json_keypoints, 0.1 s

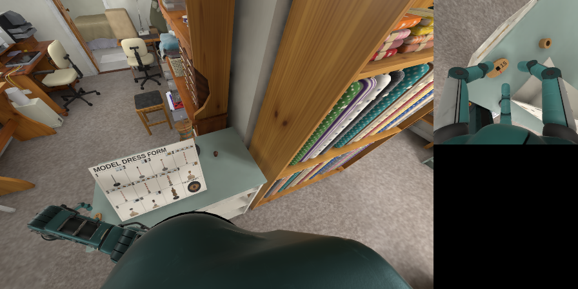R 454 429 843, 40 -10 -91, 24 -95 21, 50, tips 0 -33 153, 29 17 153, -29 17 153. Base. Head -24 52. Camera 98 -31 1543, 56 -25 -79, -41 -91 0
{"arm": {"points": [406.7, 440.7, 953.0, 445.8, 462.0, 836.2, 462.5, 395.5, 850.7], "thumb": [0.0, -33.5, 153.0], "index": [28.9, 16.7, 152.8], "middle": [-28.7, 16.6, 152.8]}, "base": [0.0, 0.0, 0.000], "head": [-0.421, 0.910]}

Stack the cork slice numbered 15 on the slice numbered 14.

{"arm": {"points": [410.6, 439.8, 937.9, 449.6, 461.3, 821.1, 466.8, 395.1, 835.5], "index": [29.1, 16.2, 152.8], "middle": [-28.6, 16.5, 152.8]}}
